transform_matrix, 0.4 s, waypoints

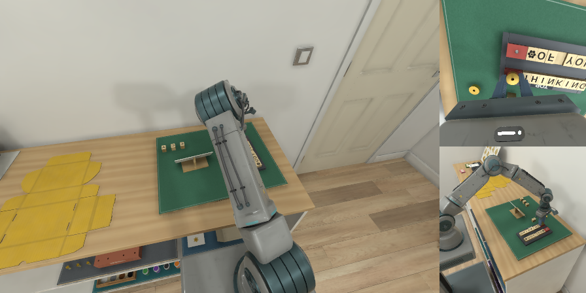R 658 -78 56, 0 0 -100, -95 -32 0, 26. Base. Camera 3 134 719, 67 -14 -72, -20 -98 0
matrix: 0.324 -0.946 0.005 0.658 -0.946 -0.324 0.000 -0.078 0.002 -0.004 -1.000 0.056; gripper: 0.026
base: 0.000 0.000 0.000

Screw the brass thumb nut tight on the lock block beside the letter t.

matrix: -0.545 -0.839 -0.002 0.656 -0.839 0.545 -0.001 -0.078 0.002 0.001 -1.000 0.056; gripper: 0.022
